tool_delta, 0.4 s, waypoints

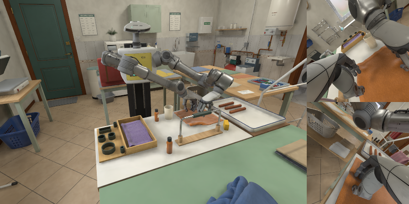R 248 527 1029, 3 100 0, 94 -3 35, 27, tips 16 31 133, 25 73 135, 6 75 135, -11 71 131. L 310 475 874, -3 100 -1, 93 3 36, 38, tips 14 -24 134, 25 -78 135, 7 -78 135, -11 -78 131. Base. Camera 1344, -1 41 91, 100 3 0

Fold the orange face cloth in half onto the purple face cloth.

R506500503500501500502t499498501i500500500m500500501r500498500 L502500501500500500501t500501500i500500500m500500500r500500500 B500500500
